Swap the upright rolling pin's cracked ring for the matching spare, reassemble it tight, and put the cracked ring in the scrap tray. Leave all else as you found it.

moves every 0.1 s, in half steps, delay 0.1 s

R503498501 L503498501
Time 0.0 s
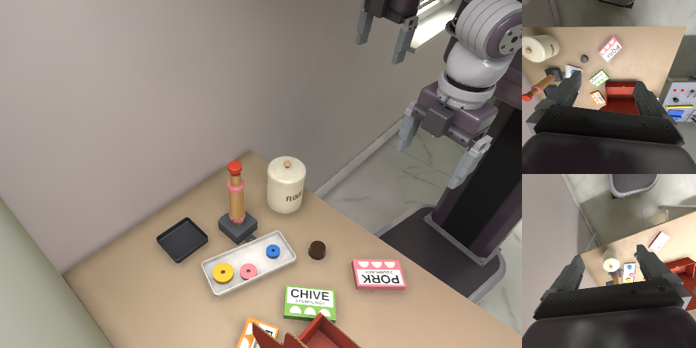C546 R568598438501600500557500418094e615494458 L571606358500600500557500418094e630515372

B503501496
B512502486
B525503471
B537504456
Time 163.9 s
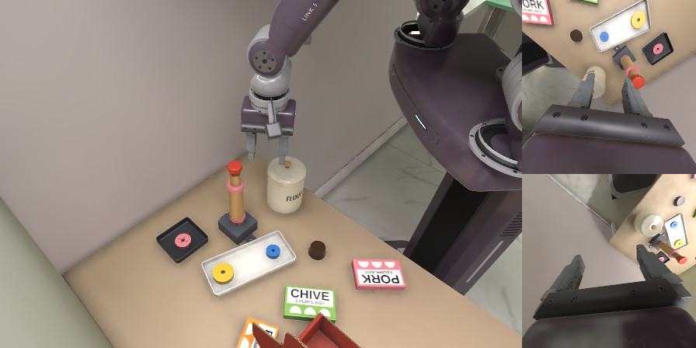C546 R527598460501600500506500400094e578494452 L506629385500600500401500511051e548517372

hold
hold
L502498499
hold
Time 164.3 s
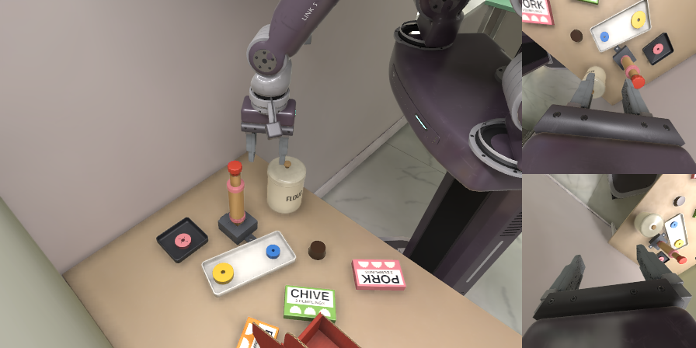C546 R527598460501600500506500400094e578494452 L506628385500600500401500511051e548517372

hold
hold
hold
hold
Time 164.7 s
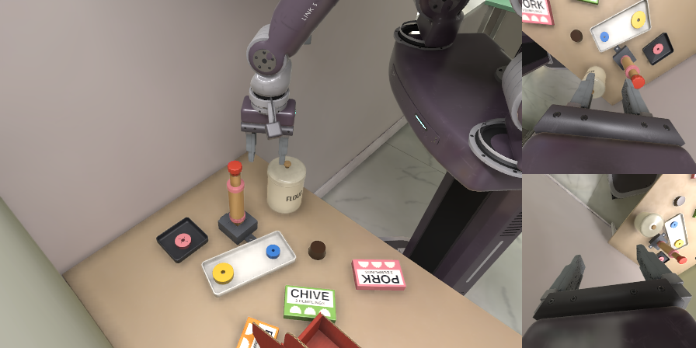C546 R527598460501600500506500400094e578494452 L506628385500600500401500511051e548517371

done
